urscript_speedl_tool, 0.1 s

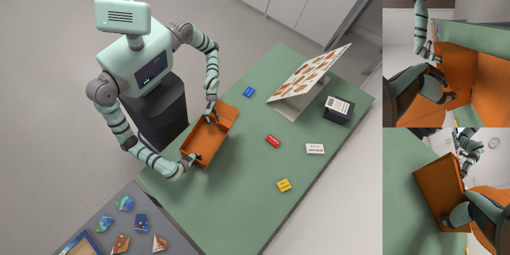R -15 1116 305, 46 88 -6, 46 -18 87, 6, tips 12 31 103, 17 50 103, 4 50 104. L 86 1072 522, 51 67 -54, 65 10 75, 22, tips 12 -21 105, 17 -55 106, 4 -55 105. Base. Camera 1143, -4 91 41, 100 4 0

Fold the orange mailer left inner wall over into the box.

speedl(in_tool([0.000, 0.000, 0.000, 0.00, 0.00, 0.00]), a=5) # right
rq_move(255) # right
set_thumb([0.000, 0.000, 0.000]) # right
set_index([0.000, 0.000, 0.000]) # right
set_middle([0.000, 0.000, 0.000]) # right
speedl(in_tool([-0.058, 0.028, -0.064, -0.01, 0.74, -0.17]), a=5) # left
rq_move(184) # left
set_thumb([0.000, 0.000, 0.000]) # left
set_index([0.000, 0.000, 0.000]) # left
set_middle([0.000, 0.000, 0.000]) # left
set_base([0.000, 0.000, 0.00])
